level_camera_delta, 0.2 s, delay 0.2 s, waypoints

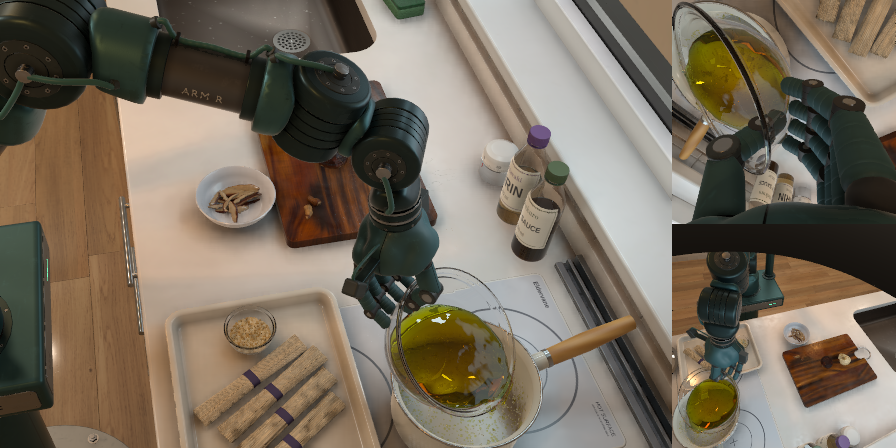R 129 824 590, 16 98 -10, -84 18 50, 2, tips 0 -9 143, 35 5 146, 12 11 146, -12 11 146, -35 4 145. Camera 999, 4 76 65, 100 -6 0

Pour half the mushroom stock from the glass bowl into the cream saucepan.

R504495498503500504498t500519490i500491495m500487494r500487495l500491496
